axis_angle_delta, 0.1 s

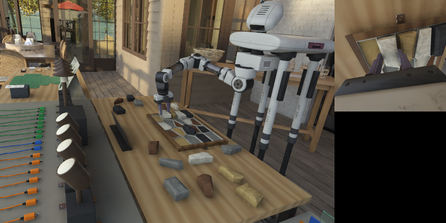R 674 -167 53, -17 -1 -99, -98 -4 17, 42. Base. Camera 1273 1069 564, -42 -84 -35, -90 42 8

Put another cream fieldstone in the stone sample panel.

position: 0.0 0.0 -0.7; rotation: -0.01 0.02 1.00 0.2; gripper: 3.1
